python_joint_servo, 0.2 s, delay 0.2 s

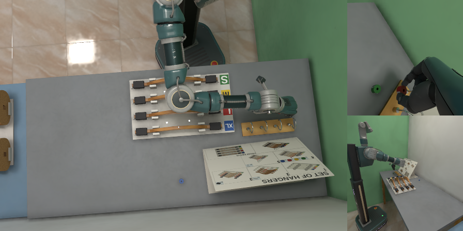R joints 69 21 -87 87 66 -45 -18, 564 109 863, 26 -4 -96, 16 99 0, 5, tips 15 33 124, 15 63 125, 7 44 65, -10 42 58, -22 41 53. Torso joints 710. Base. Camera 540 -372 2119, -12 5 -99, 44 90 -1
arm.servo_j([1.197, 0.370, -1.510, 1.518, 1.152, -0.791, -0.315])
arm.gripper.move(0.005)
arm.move_thumb(0.015, 0.033, 0.124)
arm.move_index(0.015, 0.063, 0.125)
arm.move_middle(0.007, 0.044, 0.065)
arm.move_ring(-0.010, 0.042, 0.058)
arm.move_little(-0.022, 0.041, 0.053)
torso.move(0.710)
base.move(0.000, 0.000, 0.000)

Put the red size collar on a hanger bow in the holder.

arm.servo_j([1.189, 0.667, -1.474, 1.754, 1.419, -0.816, -0.680])
arm.gripper.move(0.000)
arm.move_thumb(0.016, 0.043, 0.121)
arm.move_index(0.017, 0.053, 0.122)
arm.move_middle(0.007, 0.045, 0.063)
arm.move_ring(-0.010, 0.043, 0.057)
arm.move_little(-0.021, 0.042, 0.051)
